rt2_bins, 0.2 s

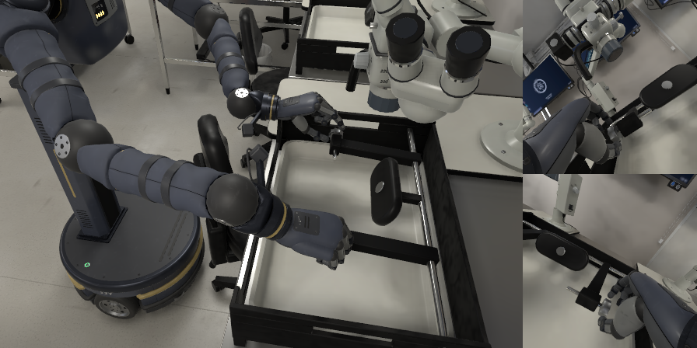R 714 -485 132, 23 22 -95, 97 0 24, 22, tips 15 21 124, 15 73 125, 6 43 74, -10 40 66, -21 39 59. L 706 -137 127, 76 0 -64, -64 0 -76, 20, tips 15 -23 125, 15 -73 126, 6 -43 74, -10 -40 66, -22 -39 60. Camera 675 -926 698, -13 73 -67, 99 17 0

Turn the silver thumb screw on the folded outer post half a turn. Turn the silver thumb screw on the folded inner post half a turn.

0 128 129 124 128 128 128 208 128 128 128 128 127 128 128 128 128 128 128 128 128 128 128 131 128 126 128 128 128 218 128 126 128 128 131 128 128 128 128 128 128 128 128 128 128
